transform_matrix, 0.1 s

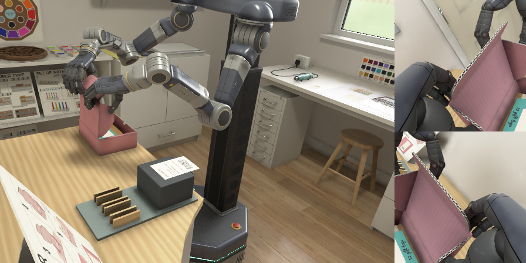R 588 -48 987, 15 34 -93, 75 58 33, 42, tips 14 18 124, 21 75 125, 4 75 125, -12 76 122, -28 77 109. L 588 102 987, 14 -35 -93, -73 59 -33, 43, tips 14 -17 125, 21 -75 126, 4 -75 126, -13 -75 122, -27 -77 109. Base. Camera 972 1014 1389, -59 -68 -43, -79 61 10
right matrix: -0.648 0.748 0.148 0.588 0.743 0.576 0.342 -0.048 0.170 0.331 -0.928 0.987; gripper: 0.042; thumb: 0.014 0.018 0.124; index: 0.021 0.075 0.125; middle: 0.004 0.075 0.125; ring: -0.012 0.076 0.122; little: -0.028 0.077 0.109
left matrix: -0.666 -0.733 0.138 0.588 -0.725 0.594 -0.348 0.102 0.173 -0.332 -0.927 0.987; gripper: 0.043; thumb: 0.014 -0.017 0.125; index: 0.021 -0.075 0.126; middle: 0.004 -0.075 0.126; ring: -0.013 -0.075 0.122; little: -0.027 -0.077 0.109
base: 0.000 0.000 0.000

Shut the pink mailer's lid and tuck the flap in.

right matrix: -0.648 0.747 0.149 0.579 0.743 0.575 0.343 -0.041 0.170 0.332 -0.928 0.979; gripper: 0.041; thumb: 0.016 0.019 0.124; middle: 0.004 0.076 0.125
left matrix: -0.667 -0.732 0.138 0.579 -0.725 0.594 -0.349 0.095 0.173 -0.333 -0.927 0.980; gripper: 0.042; thumb: 0.015 -0.019 0.124
